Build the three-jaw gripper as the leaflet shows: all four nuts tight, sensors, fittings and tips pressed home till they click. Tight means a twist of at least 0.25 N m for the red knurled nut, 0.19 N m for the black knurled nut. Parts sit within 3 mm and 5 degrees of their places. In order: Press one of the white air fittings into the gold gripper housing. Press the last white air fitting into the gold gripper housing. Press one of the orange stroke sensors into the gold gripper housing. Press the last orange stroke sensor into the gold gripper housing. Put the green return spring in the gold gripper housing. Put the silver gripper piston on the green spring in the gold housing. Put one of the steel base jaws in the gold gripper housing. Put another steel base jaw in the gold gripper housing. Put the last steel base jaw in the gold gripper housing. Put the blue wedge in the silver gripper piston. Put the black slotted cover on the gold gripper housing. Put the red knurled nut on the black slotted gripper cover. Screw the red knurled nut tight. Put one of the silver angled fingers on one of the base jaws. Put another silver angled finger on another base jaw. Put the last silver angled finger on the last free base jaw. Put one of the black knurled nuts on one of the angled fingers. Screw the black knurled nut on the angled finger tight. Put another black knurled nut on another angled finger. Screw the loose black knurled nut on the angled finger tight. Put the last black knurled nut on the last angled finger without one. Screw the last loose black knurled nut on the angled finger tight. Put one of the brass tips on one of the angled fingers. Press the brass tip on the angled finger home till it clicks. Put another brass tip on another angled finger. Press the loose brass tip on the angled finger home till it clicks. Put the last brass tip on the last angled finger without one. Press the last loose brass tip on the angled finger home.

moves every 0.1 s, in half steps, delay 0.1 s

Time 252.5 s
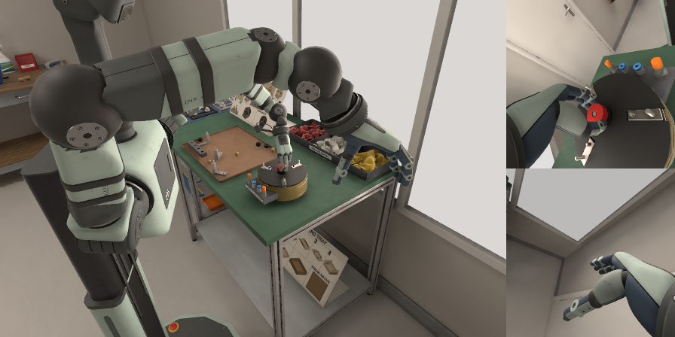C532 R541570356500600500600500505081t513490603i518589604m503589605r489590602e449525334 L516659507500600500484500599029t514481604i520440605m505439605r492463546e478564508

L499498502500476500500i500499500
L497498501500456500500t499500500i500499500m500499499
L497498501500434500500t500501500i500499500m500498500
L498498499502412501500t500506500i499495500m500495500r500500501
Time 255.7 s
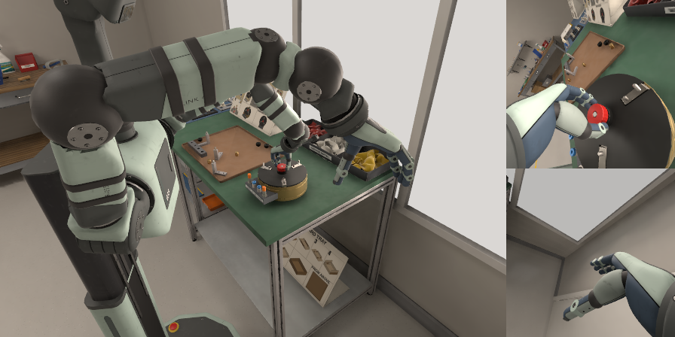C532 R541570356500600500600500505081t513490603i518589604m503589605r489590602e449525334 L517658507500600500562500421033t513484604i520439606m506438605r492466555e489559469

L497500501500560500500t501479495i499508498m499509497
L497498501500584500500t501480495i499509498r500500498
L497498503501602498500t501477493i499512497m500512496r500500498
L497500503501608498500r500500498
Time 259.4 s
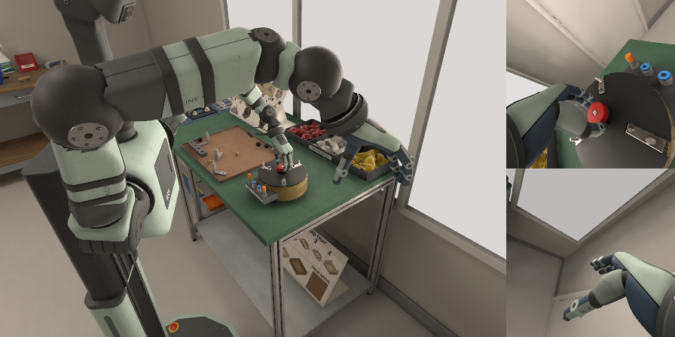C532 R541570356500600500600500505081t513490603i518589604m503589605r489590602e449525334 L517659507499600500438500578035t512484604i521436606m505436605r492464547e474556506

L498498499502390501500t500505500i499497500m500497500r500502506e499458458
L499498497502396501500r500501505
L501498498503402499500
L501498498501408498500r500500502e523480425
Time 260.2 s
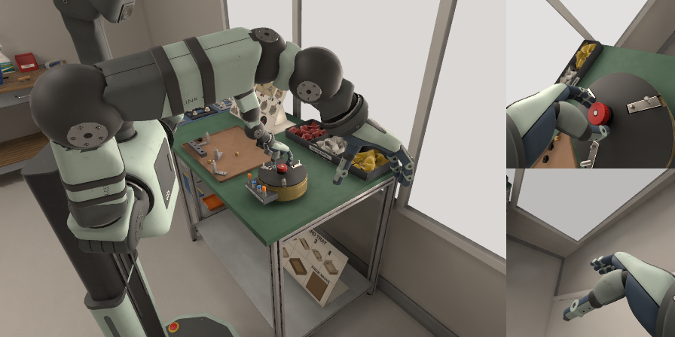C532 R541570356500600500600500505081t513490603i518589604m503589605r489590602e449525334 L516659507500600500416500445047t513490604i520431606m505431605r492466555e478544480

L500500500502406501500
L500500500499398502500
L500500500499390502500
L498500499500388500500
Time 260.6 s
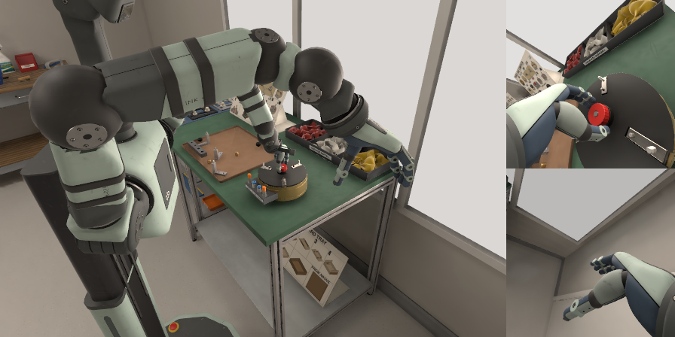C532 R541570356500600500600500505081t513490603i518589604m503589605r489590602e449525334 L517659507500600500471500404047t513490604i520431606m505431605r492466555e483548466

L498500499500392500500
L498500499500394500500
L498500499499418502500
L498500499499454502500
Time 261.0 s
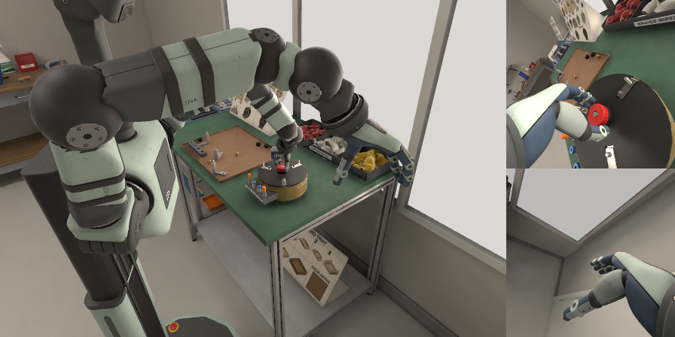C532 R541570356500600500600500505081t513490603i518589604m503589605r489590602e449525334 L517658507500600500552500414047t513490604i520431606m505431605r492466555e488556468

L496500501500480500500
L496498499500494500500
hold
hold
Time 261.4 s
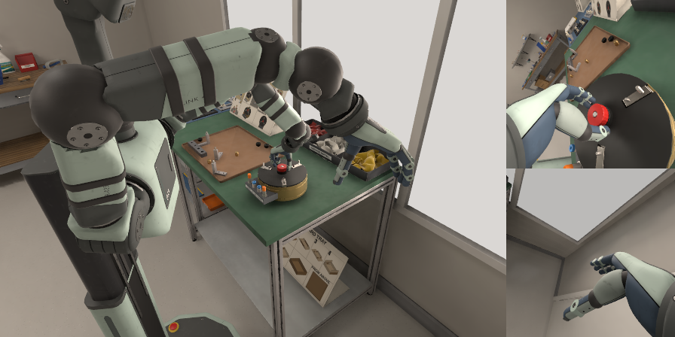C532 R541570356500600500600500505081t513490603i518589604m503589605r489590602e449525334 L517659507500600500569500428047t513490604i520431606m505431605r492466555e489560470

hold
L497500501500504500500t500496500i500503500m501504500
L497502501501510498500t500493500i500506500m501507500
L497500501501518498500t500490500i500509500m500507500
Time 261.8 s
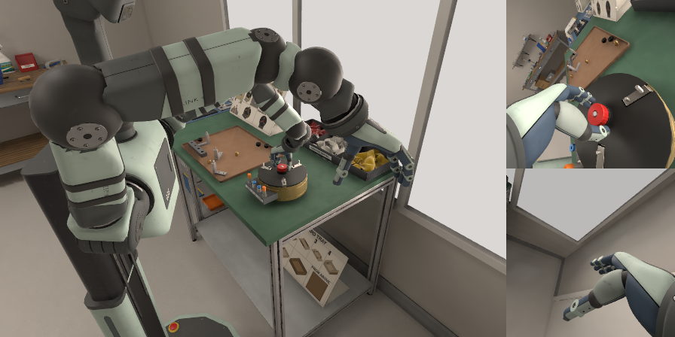C532 R541570356500600500600500505081t513490603i518589604m503589605r489590602e449525334 L517659506499600500569500427046t513490604i520431606m505432605r492466555e489560470

L498498499500526500500t500496500i500505500m500505500
L496498499500542500500t500496500i500506500m500505500
L496500501500560500500t500495499i500503499m500503499
L497500501500582500500t501483496i499509498m500507497r500500498
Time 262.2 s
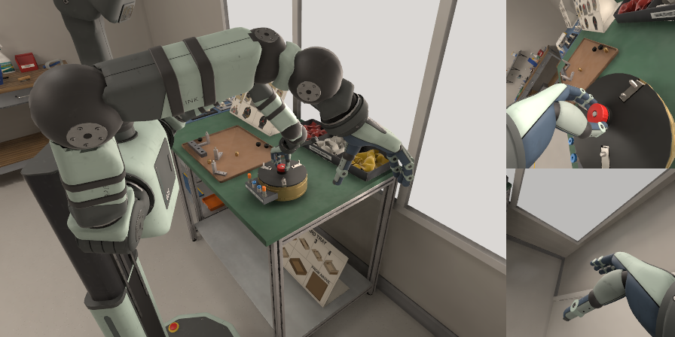C532 R541570356500600500600500505081t513490603i518589604m503589605r489590602e449525334 L517659506500600500551500414033t513484605i520438606m505439606r492466555e488557468

L497498501500600500500t501472490i498513496m499512495
L497498501501608498500t501471490r500500497
L497498503501608498500i499515496m500514495
L497498503500604500500r500500498
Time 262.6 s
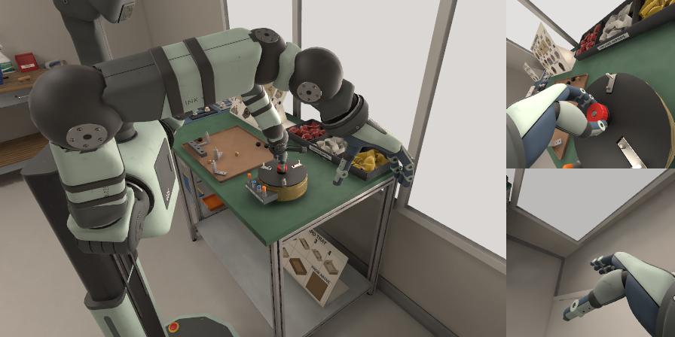C532 R541570356500600500600500505081t513490603i518589604m503589605r489590602e449525334 L517659506500600500483500402028t514481604i519440605m504440605r492466553e484550465

L497498503500600500500t500476492i499513497m500513496r500500498e483482551
L497498503500592500500t499478493i498511497m500511496r500500498
L497498503500586500500t499481495i498510498m500510498r500500498
L497498503498582499500t498484496i498509498m500509498r500500498
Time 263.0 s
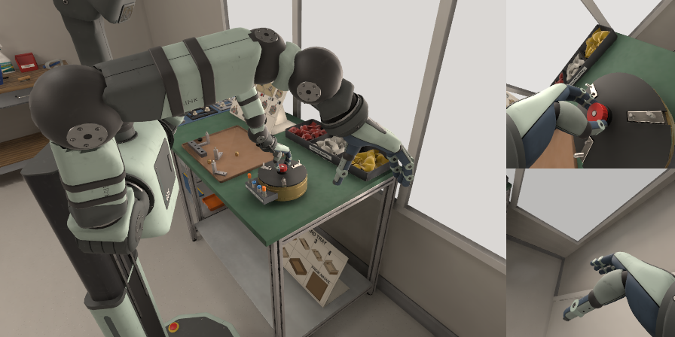C532 R541570356500600500600500505081t513490603i518589604m503589605r489590602e449525334 L517659506499600501420500440028t514481604i521440605m505440605r492466551e480545475

L497498503498584499500t498485496i499508498m500508498r500500498
L499500504498590499500t498486497r500499498
L499500504500596500500t498487497i499507499m500507498
L499498502500602500500t499486497
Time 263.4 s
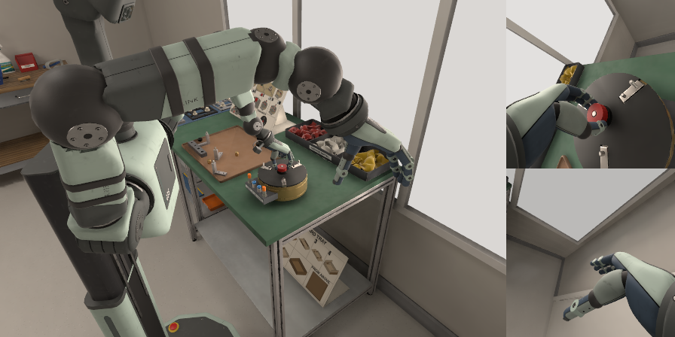C532 R541570356500600500600500505081t513490603i518589604m503589605r489590602e449525334 L516659506499600501400499499029t513482604i520440605m505440605r492466548e473546496

L499500502500610500500t499484496i499507499m500508498r500499499
L499500504498612499500
L499498504498612499500t499484496m500507498
L499500502500606500500t499485497r499499500
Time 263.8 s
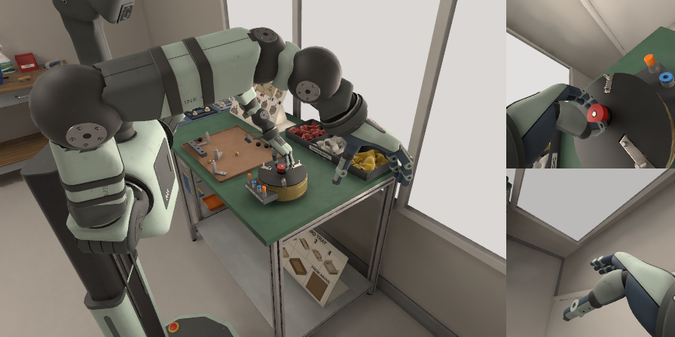C532 R541570356500600500600500505081t513490603i518589604m503589605r489590602e449525334 L516659506500600501429500571029t513482604i520440605m505440605r492465547e473554506

L497500501502584501500
L497498501502548501500
L497498501499520502500t498486497
Lt498487497m500507498
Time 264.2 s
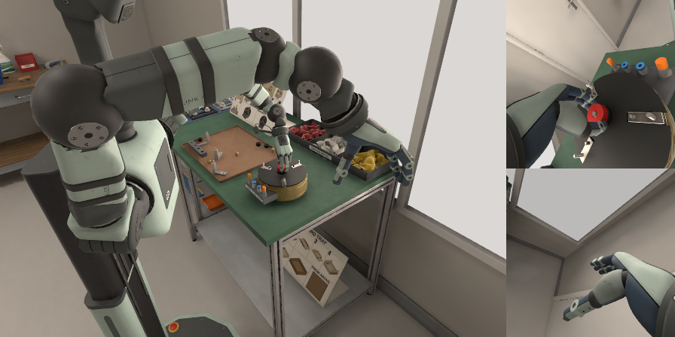C532 R541570356500600500600500505081t513490603i518589604m503589605r489590602e449525334 L516659506500600501481499598029t514482605i521440606m505440605r491464547e478563507

L497500501502502501500i499506499m500506498
hold
Lt498488497
Lt499494499i499503499m500503499
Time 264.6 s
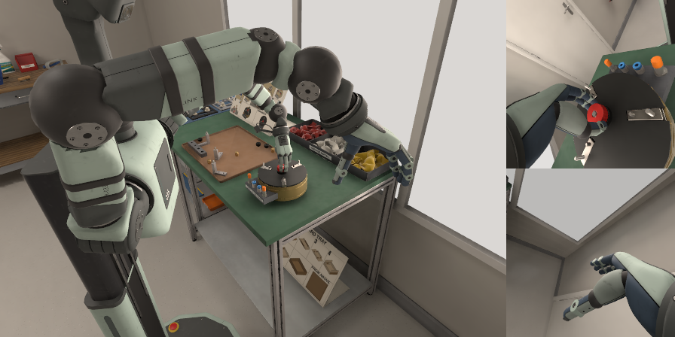C532 R541570356500600500600500505081t513490603i518589604m503589605r489590602e449525334 L516659506500600501484499599030t513482605i521440606m505440605r491464547e478564507

L499498502t501500500i500501500m500501500
L499498502500494500500t500501500i500499500m500499500
L497500501500482500500t500501500
L497500501500466500500t499501500i500499500m500499500
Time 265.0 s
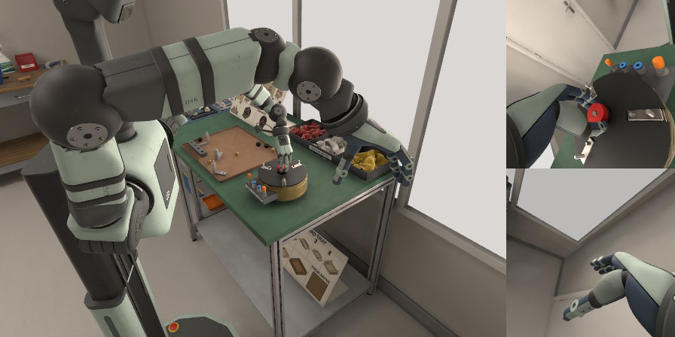C532 R541570356500600500600500505081t513490603i518589604m503589605r489590602e449525334 L516659507500600501481499598032t514483605i521438606m505438606r491464547e478564507

L498498499500446500500t500502500
L498498499500424500500t500505500i499496500m500496500
L498498499500404500500t500507500i499492499m500493499r500501504
L498498499500392500500i499493499r501502505
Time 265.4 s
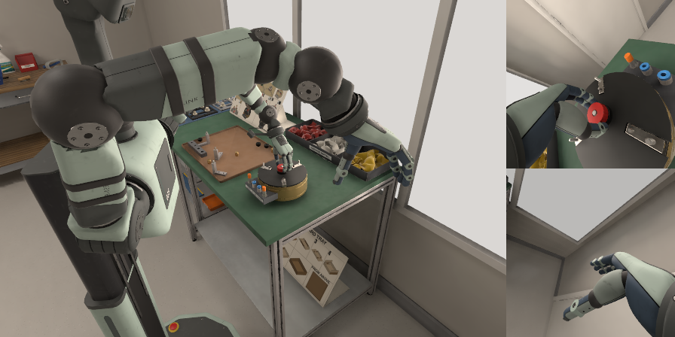C532 R541570356500600500600500505081t513490603i518589604m503589605r489590602e449525334 L517660507499600501438499579038t513486605i521436606m505435606r491464547e475558507

L496498499501390498500i499497500m500497500r501502506
L497498497503396499500t500501500e506464451
L499498497502400501500i500501500m500501500r500501503
L501498498500404500500r500500502e523476425
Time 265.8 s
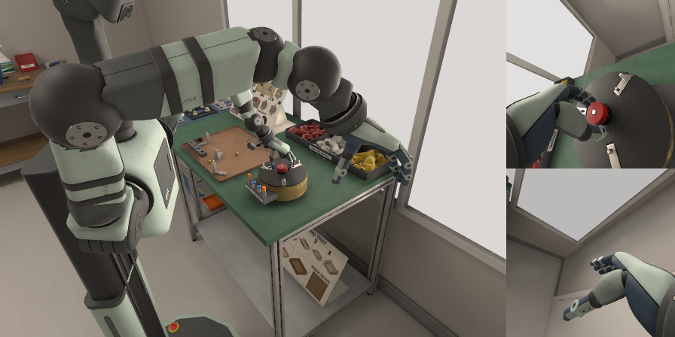C532 R541570356500600500600500505081t513490603i518589604m503589605r489590602e449525334 L516660507499600501400499509047t513490605i520431606m505430605r492466553e472548500

L501498498501410498500
L501496498501414498500r500500501e531496407
L499498497500418500500
L498500499500414500500
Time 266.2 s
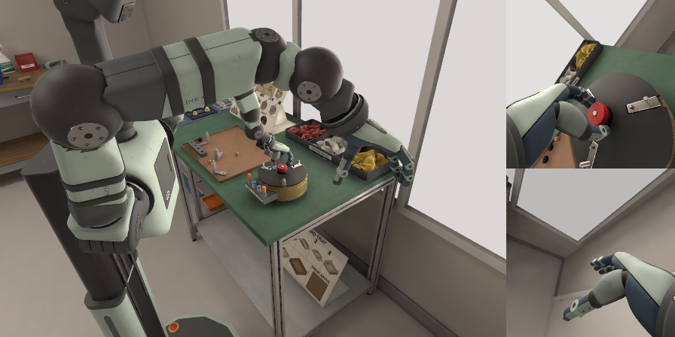C532 R541570356500600500600500505081t513490603i518589604m503589605r489590602e449525334 L516659507500600500416500446046t513490605i520431605m505431605r492466555e477544483

L500500500502410501500
L500500500502402501500
L500500500500394500500
L500500500500400500500
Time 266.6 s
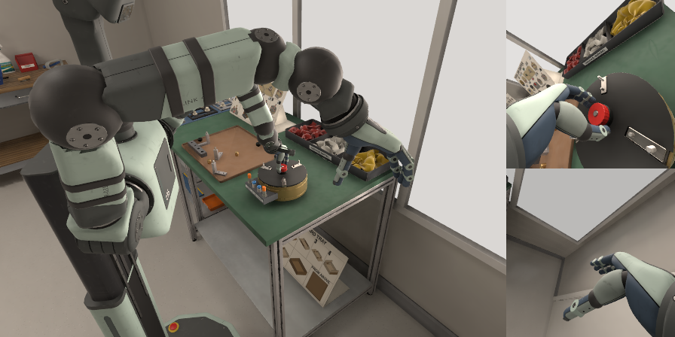C532 R541570356500600500600500505081t513490603i518589604m503589605r489590602e449525334 L517659507500600501471501404046t513490605i520431605m505431605r492466555e483548467

L498500499500418500500
L498500499500452500500
hold
hold
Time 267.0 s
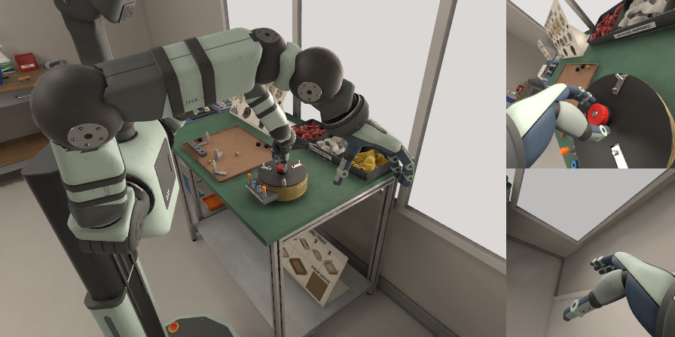C532 R541570356500600500600500505081t513490603i518589604m503589605r489590602e449525334 L517659507500600501520501402046t513490605i520431605m505431605r492466555e486553465

hold
L496498501500504500500t500497500i500504500m500503500
L496500501500510500500t500493500i500507500m500507500
L497500501500518500500t500490500i500510500m500510500
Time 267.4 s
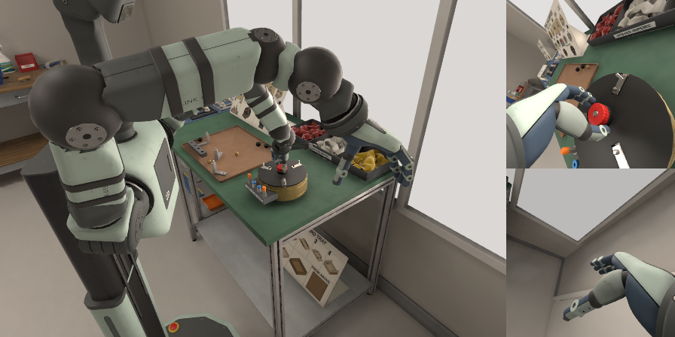C532 R541570356500600500600500505081t513490603i518589604m503589605r489590602e449525334 L516659506500600501518501402044t513489605i520433605m505433605r492466555e486553465

L497498501500526500500t500495500i500505500m500505500
L496498501500542500500t499501500i500504500m500505500
L497498501500556500500t500491498i499503499m500502499r500500499
L498498499498560499500t500481495i499508498m500507497r500500498
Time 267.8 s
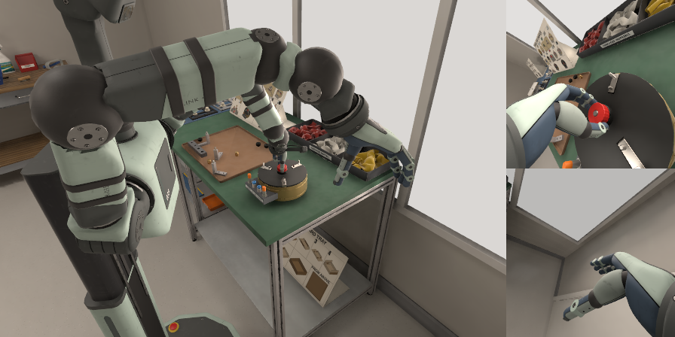C532 R541570356500600500600500505081t513490603i518589604m503589605r489590602e449525334 L516659507500600501492501400033t513485605i520439605m505440605r492466555e485551465

L498500499498558499500t501481495i499509498m500507497
L500498500501556498500t501481495i499511498m500508497r500500497
L500498500501554498500
L500498500500554500500t501481495i499513497m500510497r500500498
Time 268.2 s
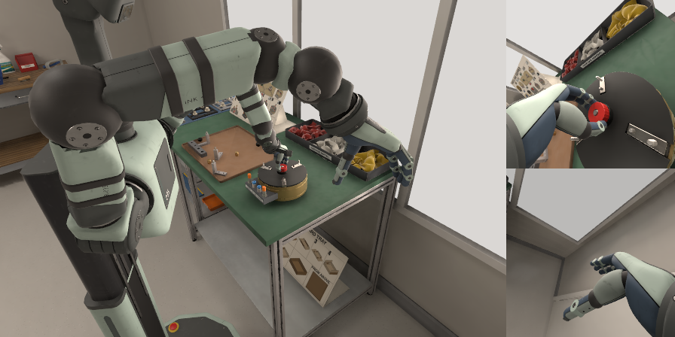C532 R541570356500600500600500505081t513490603i518589604m503589605r489590602e449525334 L516659507500600501451501413029t513481604i520439605m505441604r492466553e482547467

L498498499500554500500i499512497r500500498
L498498499500556500500t502482496m500509498r500500498
L498498499500556500500t502484496i498510498m500508498r500500498
L499498497500556500500t502485496m500507498r500500498
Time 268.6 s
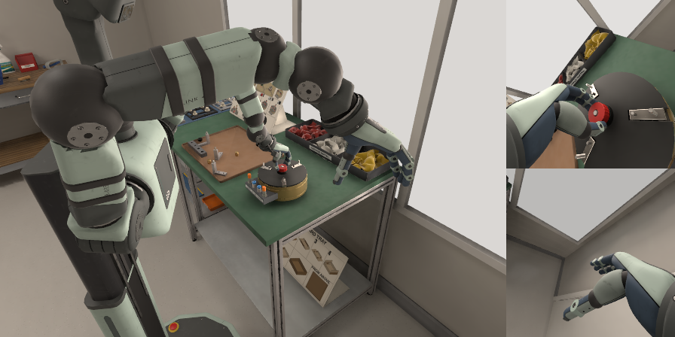C532 R541570356500600500600500505081t513490603i518589604m503589605r489590602e449525334 L516659507500600501420501440028t512482604i520440605m505441605r492466550e479545477

L497498497500556500500t502486497i499508498m500506498r500499498
L497498497500556500500t501487497
L497498497500556500500t501488497m500505498
L497498497500556500500t501486497i499509498m500506498r500499499
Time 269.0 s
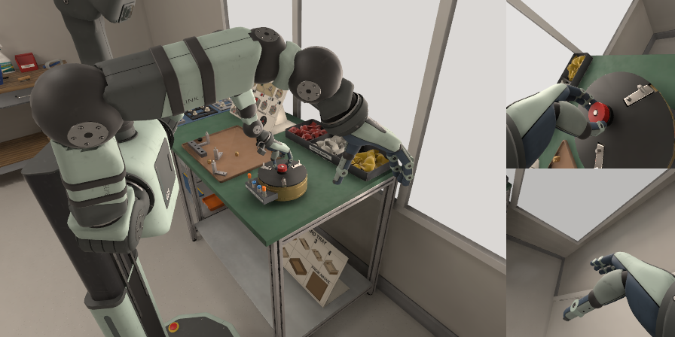C532 R541570356500600500600500505081t513490603i518589604m503589605r489590602e449525334 L516659507500600501401500483029t513482604i520440605m505441605r492465548e473545495

L497498497500556500500t502484497i499510498m500508498
L497498497499556502500t502481495i499512497m500509497
L495498496499556502500t502484496i499511498m500508498r500499499
L495498496500556500500t502483495m500509497
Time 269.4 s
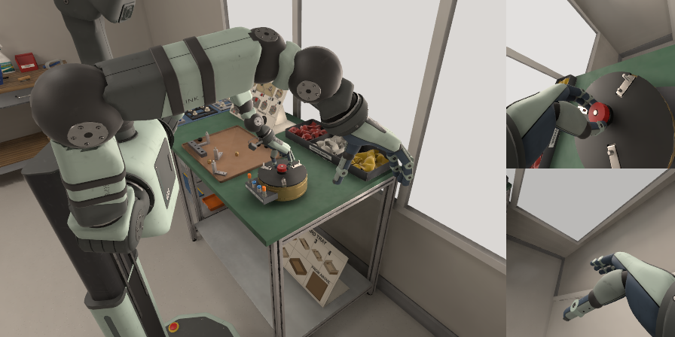C532 R541570356500600500600500505081t513490603i518589604m503589605r489590602e449525334 L516659507500600501402499519028t513481604i520440605m505441605r492465547e471547502

L495500496500556500500
L495500496500554500500t502484496m500508497
L493498496500552500500
L493498496499540502500t501486497i498510498m500507498
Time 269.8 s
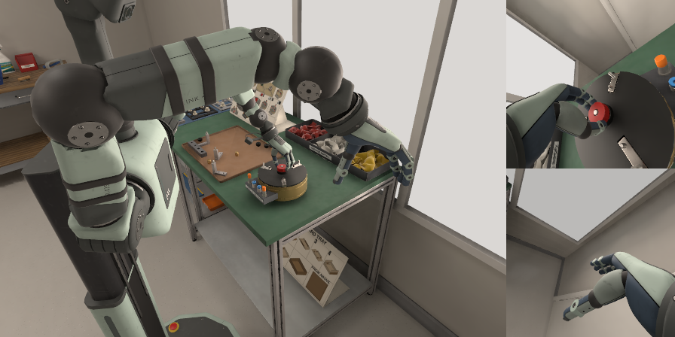C532 R541570356500600500600500505081t513490603i518589604m503589605r489590602e449525334 L517659507501600501418500557028t513481604i520439606m505441605r492464547e471551506

L492498497499526502500
L492498497501520503500t501487497
L492500497502518501500
L492500497500518500500
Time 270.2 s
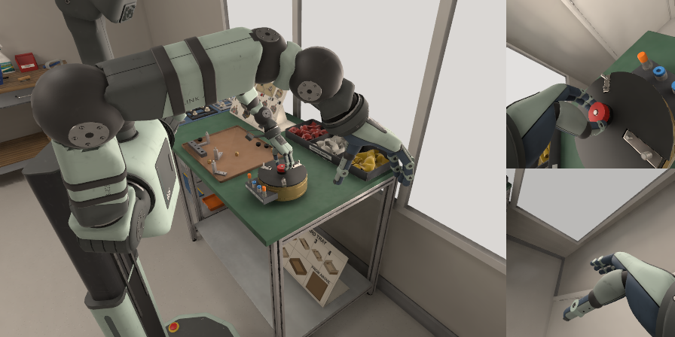C532 R541570356500600500600500505081t513490603i518589604m503589605r489590602e449525333 L517659507501600501433500574029t514481604i519439606m505441605r492464547e472555507

L492500497499518502500
L492500497501518503500
L492498497501518503500t499488497
L492500497501520503500
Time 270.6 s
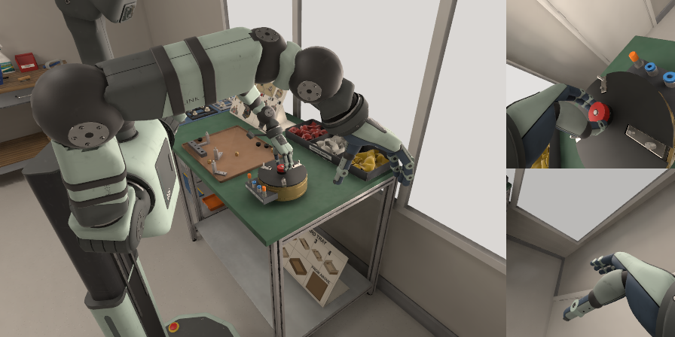C532 R541570356500600500600500505081t513490603i518589604m503589605r489590602e449525333 L517659507501600500442500581029t514481604i519439606m505441605r492464547e473556508

L492500497501520503500
L491500497501518503500t498487497
L491500497499518502500
L496498499500498500500t497486496i500511497
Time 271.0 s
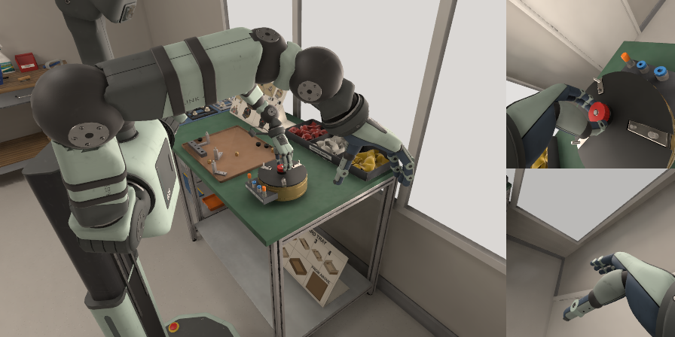C532 R541570356500600500600500505081t513490603i518589604m503589605r489590602e449525334 L517659507501600500454500589029t515481604i519439606m504441605r492464547e474558508

hold
hold
hold
hold
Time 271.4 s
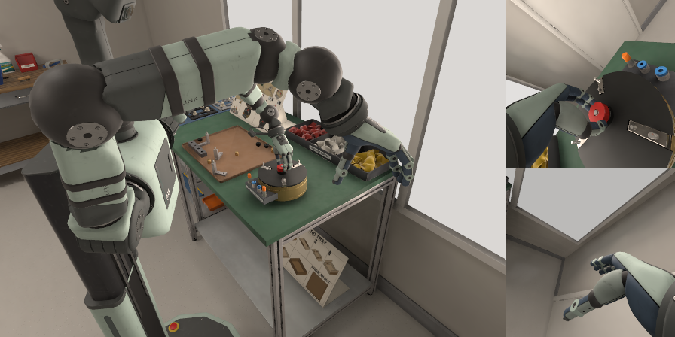C532 R541570356500600500600500505081t513490603i518589604m503589605r489590602e449525334 L517659507501600500452500588029t514481604i520439605m505441605r492464547e474558508

L492498497501500503500t497488497i500509498m500506498
L491496497503496505500t499495499i500504499m500502499
L491498497501488504500t500501500i500499500m500499500
L491498497501476503500
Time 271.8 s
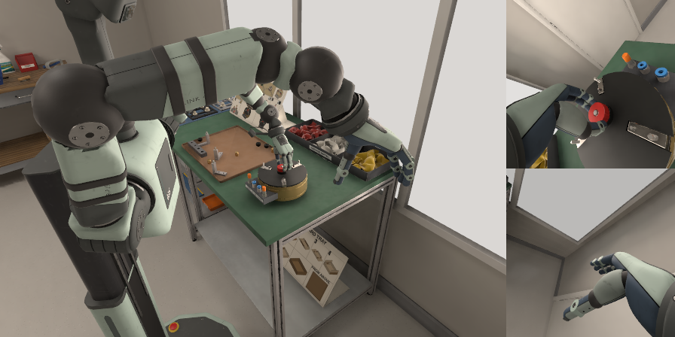C532 R542570356500600500600500505081t513490603i518589604m503589605r489590602e449525334 L517659507500600500449499586030t513482604i520438605m504440605r492464547e474557508

L491498497502456501500t501501500i500499500
L493498496502438501500t501501500i500499500m501500500
L497498497500432500500t501502500i500498500m500499500
L498500499500438500500t500506500i500494500m500494499r500501502
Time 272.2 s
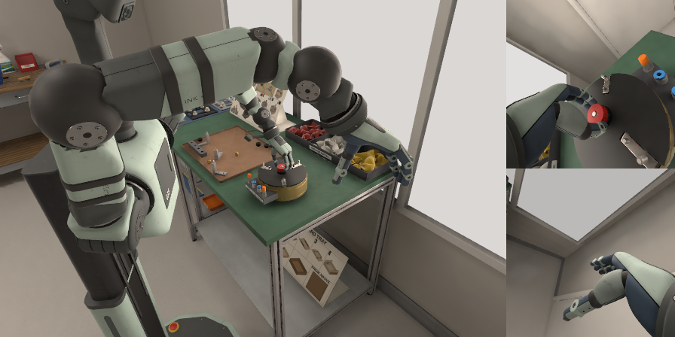C532 R541570356500600500600500505081t513490603i518589604m503589605r489590602e449525334 L516659506500600501423499564034t514484604i520437605m505438606r492464547e472553506

L497500501502462501500m500492499r500502505
L497498501502486501500t499505500r500502506
L500498500m501498500r500502505
Lr500501504
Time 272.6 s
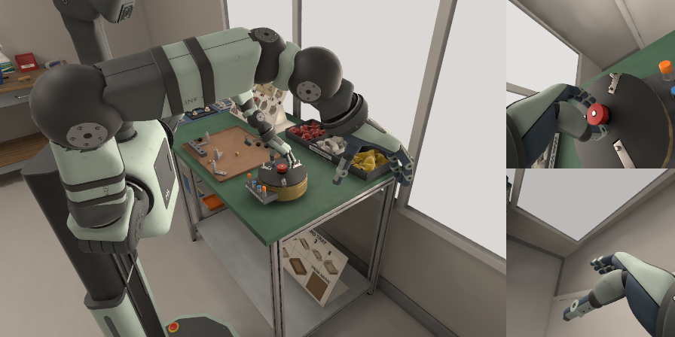C532 R541570356500600500600500505081t513490603i518589604m503589605r489590602e449525334 L516659506499600501410499544046t513489604i520432605m505430605r492466552e470550505

Lr500500503
hold
hold
L499498497
hold
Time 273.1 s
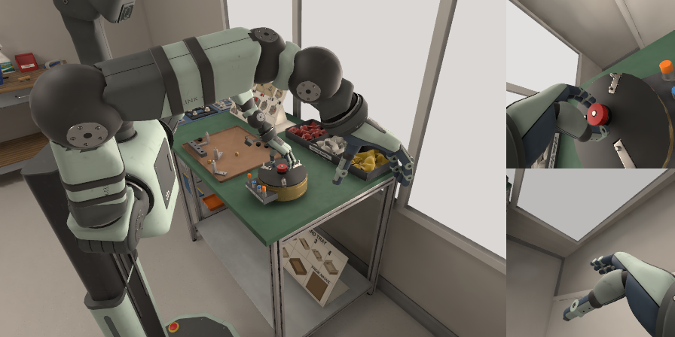C532 R541570356500600500600500505081t513490603i518589604m503589605r489590602e449525334 L516659506499600501410499544046t513490604i520431605m506431605r492466555e471550505

hold
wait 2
L500500500498500499500
hold
hold
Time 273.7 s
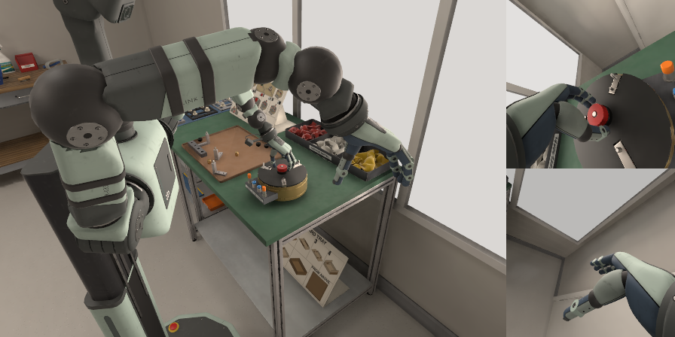C532 R541570356500600500600500505081t513490603i518589604m503589605r489590602e449525334 L516659506499600500410499544046t513490604i520431605m506431605r492466555e471550505

hold
Lt500496500i500504500m500503500
Lt500495500i500505500m500505500
Lt500495500i500505500
Lt500496500i500505500m500505500
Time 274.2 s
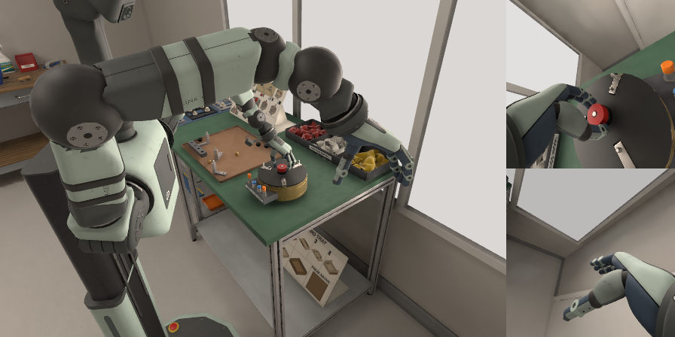C532 R541570356500600500600500505081t513490603i518589604m503589605r489590602e449525334 L516659506499600500410499544038t513486604i520436605m506435605r492466555e471550505

Lt500496500i500505500m500504500
Li500505500m500504500
Lt499496500i500500499m500504500
Lt499500500i500501500m499500500
Lt501487498i499507499m500505499r500500499
Lt502476493i498514497m499511496r500500497
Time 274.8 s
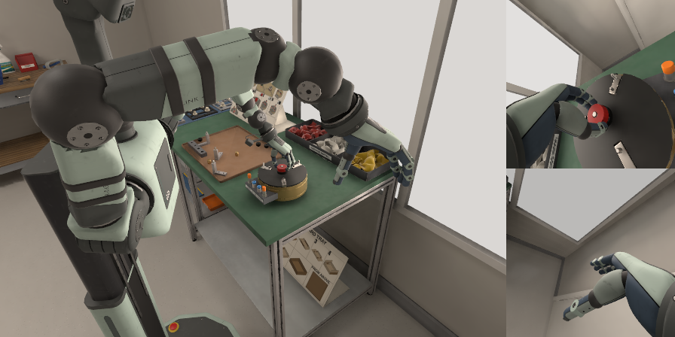C532 R541570356500600500600500505081t513490603i518589604m503589605r489590602e449525334 L516659506500600500410499544033t513484605i520438605m505439605r492466555e471550505

Lm500511496
L498498499t502477493i498514497m500512496
L500498500500502500500t502474491i498515496m500514495r500500498
L500496500502504501500t503471489i498517495m499515494r500500498
